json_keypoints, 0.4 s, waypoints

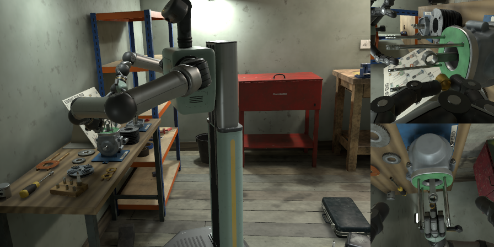R 375 -274 225, 24 67 -70, -94 34 0, 99, tips 0 -59 145, 23 100 132, 0 57 147, -23 103 129. L 451 -83 198, -31 -88 -37, 13 35 -93, 9, tips 0 29 152, 23 39 43, 0 2 138, -23 40 39. Base. Camera 378 1495 596, -19 -94 -27, -98 21 -5
{"right": {"points": [345.5, -354.7, 309.0, 430.5, -293.8, 225.3, 318.6, -253.6, 225.3], "thumb": [0.0, -59.4, 145.1], "index": [23.0, 99.6, 131.8], "middle": [0.0, 57.2, 147.1], "ring": [-23.0, 102.6, 128.9]}, "left": {"points": [488.4, 22.1, 242.1, 452.7, -77.9, 184.4, 448.9, -87.9, 211.3], "thumb": [0.0, 29.1, 151.5], "index": [23.0, 39.4, 42.7], "middle": [0.0, 2.4, 137.6], "ring": [-23.0, 39.9, 39.5]}, "base": [0.0, 0.0, 0.000]}

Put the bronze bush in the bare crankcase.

{"right": {"points": [345.5, -354.5, 309.1, 430.8, -293.8, 225.3, 318.3, -253.4, 225.3], "thumb": [0.0, -59.8, 145.0], "index": [23.0, 103.6, 127.9], "middle": [0.0, 57.5, 147.1], "ring": [-23.0, 102.7, 128.8]}, "left": {"points": [471.5, -6.0, 232.3, 435.9, -108.7, 180.5, 433.3, -115.3, 199.2], "thumb": [0.0, 22.2, 150.5], "index": [23.0, 8.2, 21.8], "middle": [0.0, 7.7, 134.4], "ring": [-23.0, 6.2, 19.5]}}
